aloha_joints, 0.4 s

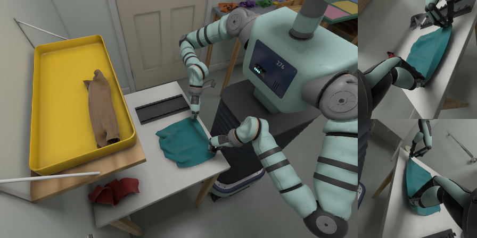R joints 33 52 -50 138 61 -78 42, 326 -88 48, 0 0 -100, 53 85 1, 0, tips 12 33 105, 14 45 106, 3 44 106. L joints 42 51 -67 143 46 -101 99, 325 94 47, 0 0 -100, -91 42 0, 0, tips 12 -33 105, 18 -40 105, 3 -40 104. Torso joints 227. Base. Camera 613 335 709, -26 -53 -80, -91 41 3
[0.740, 0.885, -1.173, 2.499, 0.811, -1.769, 1.729, 0.00, 0.012, -0.033, 0.105, 0.018, -0.040, 0.105, 0.003, -0.040, 0.104, 0.568, 0.911, -0.874, 2.407, 1.072, -1.355, 0.735, 0.00, 0.012, 0.033, 0.105, 0.014, 0.045, 0.106, 0.003, 0.044, 0.106, 0.227, 0.000, 0.000, 0.000]

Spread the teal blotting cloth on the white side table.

[0.739, 0.895, -1.180, 2.481, 0.791, -1.718, 1.691, 0.00, 0.015, -0.053, 0.096, 0.016, -0.027, 0.099, 0.004, -0.035, 0.101, 0.563, 0.910, -0.878, 2.389, 1.068, -1.336, 0.710, 0.00, 0.015, 0.055, 0.096, 0.016, 0.030, 0.100, 0.004, 0.036, 0.102, 0.227, 0.000, 0.000, 0.000]
